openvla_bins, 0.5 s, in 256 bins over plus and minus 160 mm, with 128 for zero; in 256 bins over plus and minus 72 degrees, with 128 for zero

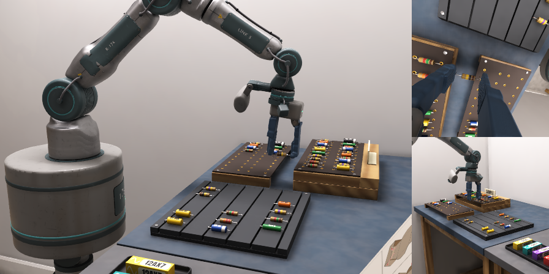R 190 38 1216, -11 96 27, -93 -20 32, 49. Camera 394, -1 -97 -23

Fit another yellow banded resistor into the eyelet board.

126 114 215 128 128 128 120
